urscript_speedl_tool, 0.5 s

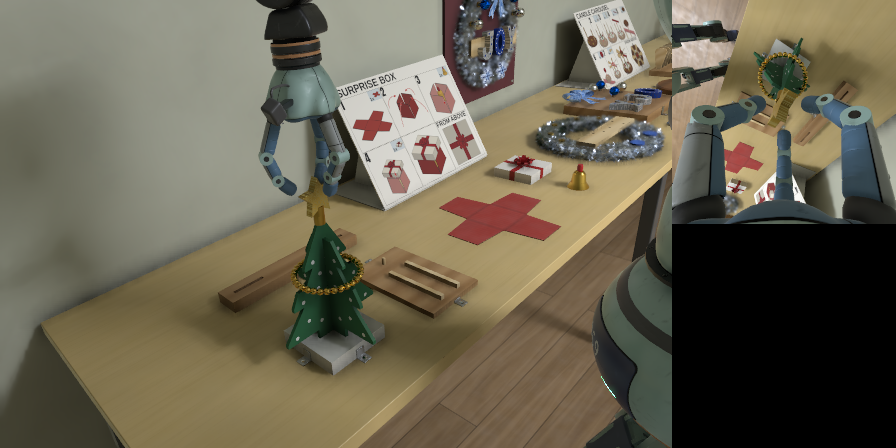R -57 261 639, 0 100 -4, -69 3 72, 45, tips 0 -31 146, 26 15 146, -26 16 146. Base. Camera 1309, -5 46 89, 100 10 0

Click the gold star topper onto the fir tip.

speedl(in_tool([-0.039, -0.078, -0.123, 0.00, 0.00, 0.00]), a=5)
rq_move(174)
set_thumb([0.000, 0.000, 0.000])
set_index([0.000, 0.000, 0.000])
set_middle([0.000, 0.000, 0.000])
set_base([0.000, 0.000, 0.000])
